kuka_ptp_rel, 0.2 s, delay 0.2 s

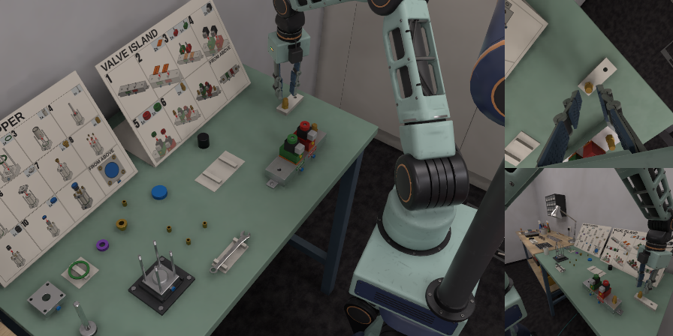R joints 53 46 24 83 -22 55 15, 483 -350 78, 0 0 -100, -62 -78 1, 32. Torso joints 430. Base. Camera 8 765 1115, 31 -59 -75, -89 -46 0

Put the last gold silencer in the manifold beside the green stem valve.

PTP_REL {A1 -0.22, A2 0.96, A3 -0.36, A4 0.22, A5 -0.39, A6 -1.16, A7 -0.28}
